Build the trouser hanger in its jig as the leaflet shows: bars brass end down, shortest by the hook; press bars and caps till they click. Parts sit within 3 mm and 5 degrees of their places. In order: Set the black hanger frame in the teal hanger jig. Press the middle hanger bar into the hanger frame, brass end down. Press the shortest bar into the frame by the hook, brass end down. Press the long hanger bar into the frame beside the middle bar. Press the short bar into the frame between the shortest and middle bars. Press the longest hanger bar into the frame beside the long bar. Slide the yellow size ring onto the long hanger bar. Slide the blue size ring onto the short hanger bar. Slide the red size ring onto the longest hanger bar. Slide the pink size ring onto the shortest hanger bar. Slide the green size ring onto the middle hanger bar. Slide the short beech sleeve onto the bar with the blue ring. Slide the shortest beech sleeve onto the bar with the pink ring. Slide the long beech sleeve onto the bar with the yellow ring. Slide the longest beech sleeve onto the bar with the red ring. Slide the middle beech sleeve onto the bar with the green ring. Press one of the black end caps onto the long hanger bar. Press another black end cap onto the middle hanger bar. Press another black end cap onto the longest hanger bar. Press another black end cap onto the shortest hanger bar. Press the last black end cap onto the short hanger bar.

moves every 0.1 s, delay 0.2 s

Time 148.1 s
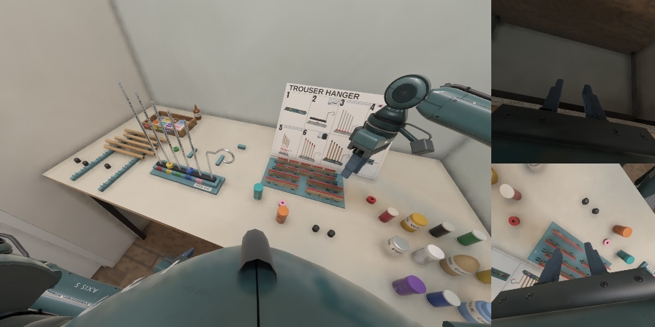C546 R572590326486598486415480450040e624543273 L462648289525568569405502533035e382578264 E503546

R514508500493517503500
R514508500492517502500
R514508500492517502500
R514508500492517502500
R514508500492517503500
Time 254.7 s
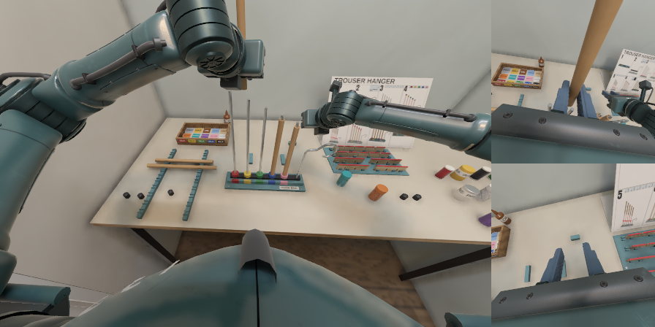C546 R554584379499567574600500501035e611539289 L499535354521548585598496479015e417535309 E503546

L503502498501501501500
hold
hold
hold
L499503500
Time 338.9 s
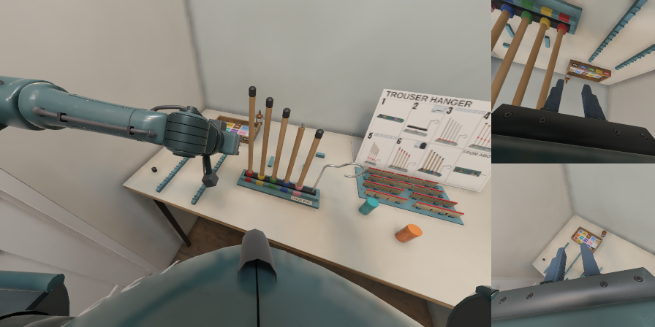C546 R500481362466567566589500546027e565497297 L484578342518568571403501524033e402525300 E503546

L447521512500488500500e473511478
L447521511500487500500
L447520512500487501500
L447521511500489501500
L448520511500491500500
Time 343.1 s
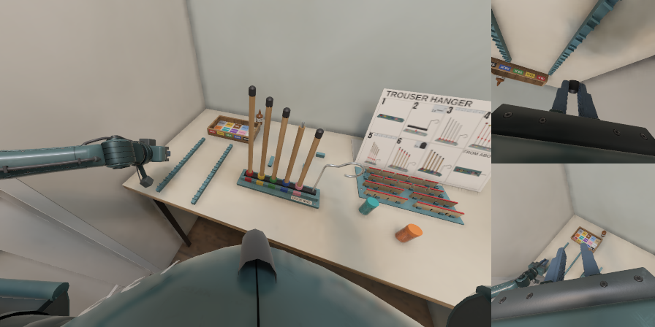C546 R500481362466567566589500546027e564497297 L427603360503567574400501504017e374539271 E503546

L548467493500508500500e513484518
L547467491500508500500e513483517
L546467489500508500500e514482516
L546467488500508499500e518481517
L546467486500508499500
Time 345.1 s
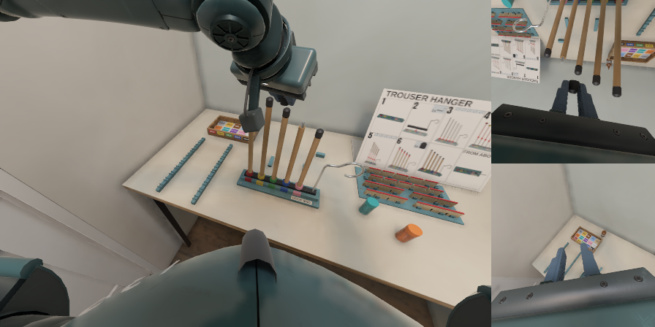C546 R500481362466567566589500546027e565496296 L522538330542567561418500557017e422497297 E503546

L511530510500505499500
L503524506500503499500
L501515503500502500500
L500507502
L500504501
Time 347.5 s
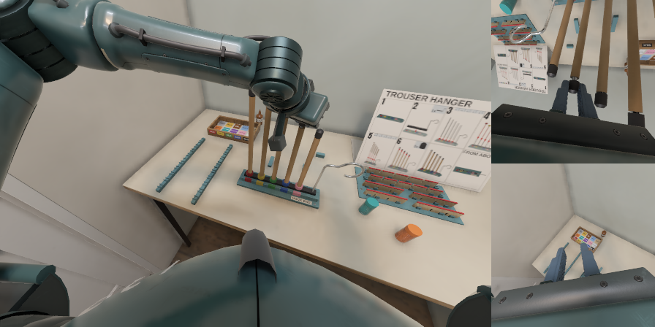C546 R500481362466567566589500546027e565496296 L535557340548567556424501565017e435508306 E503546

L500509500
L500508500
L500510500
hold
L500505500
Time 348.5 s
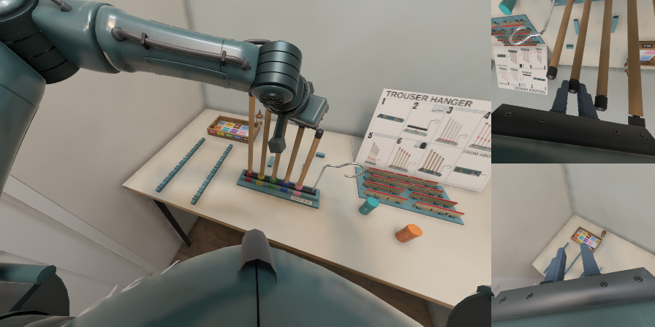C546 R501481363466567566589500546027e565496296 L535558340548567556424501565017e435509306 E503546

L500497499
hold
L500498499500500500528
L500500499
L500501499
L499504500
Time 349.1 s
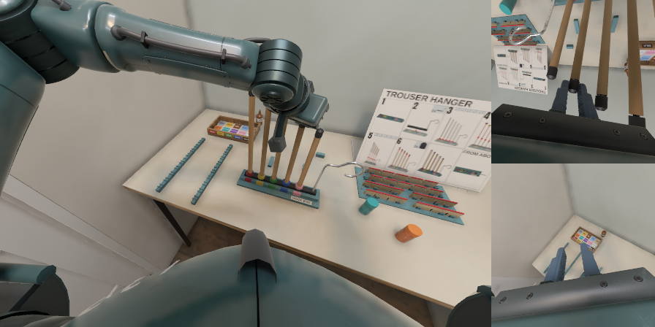C546 R500481362466567566589500546027e565496296 L535557340548567556424501565022e435509306 E503546

L498501499
L488491489
L477479477e478482488
L471472468
L469472465
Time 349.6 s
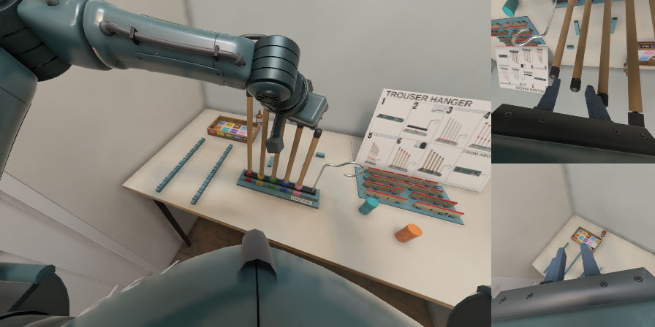C546 R501481363466567566589500546027e565496296 L532555337548567556424501565045e433508306 E503546

L471475467
L474478471
L485487482
L495496493
L500500499
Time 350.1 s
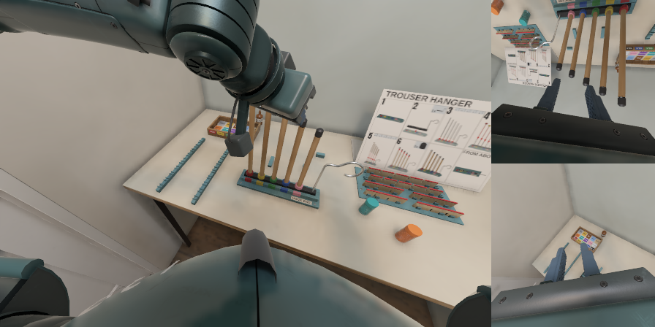C546 R500481362466567566589500546027e565496296 L518542320548567556424501565045e419499297 E503546

hold
hold
hold
hold
hold
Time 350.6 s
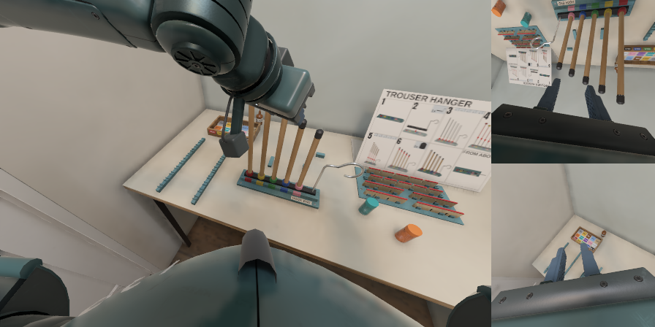C546 R500481362466567566589500546027e565496296 L518541319548568556424501565045e417498296 E503546

hold
hold
hold
hold
hold
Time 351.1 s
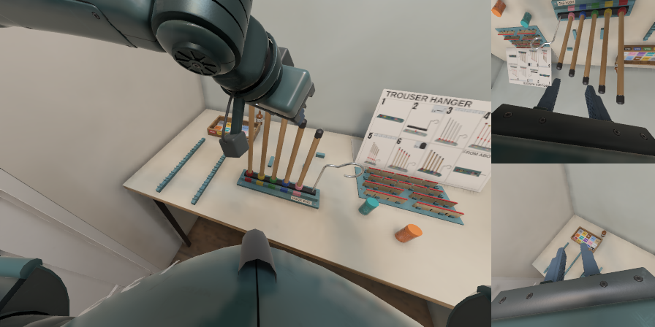C546 R500481362466567566589500546027e565496296 L518541319548568556424501565045e417498296 E503546

hold
hold
hold
hold
hold
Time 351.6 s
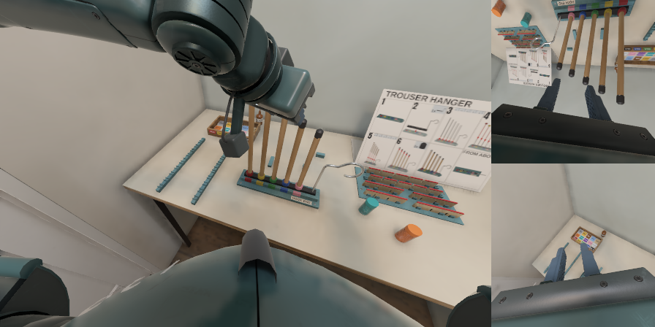C546 R500481362466567566589500546027e565496296 L518541319548568556424501565045e417498296 E503546

done
